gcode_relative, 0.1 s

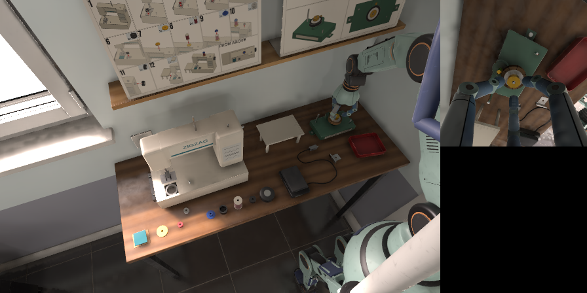R 510 -133 860, 0 0 -100, -100 8 0, 36, tips 0 -26 146, 22 13 147, -22 13 147. Base. Camera -41 505 1740, 53 -11 -84, -30 -95 -6

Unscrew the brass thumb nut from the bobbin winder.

G91 G1 X0.1 Y0.0 Z-2.1 A0.0 B0.0 C1.5 S36.1
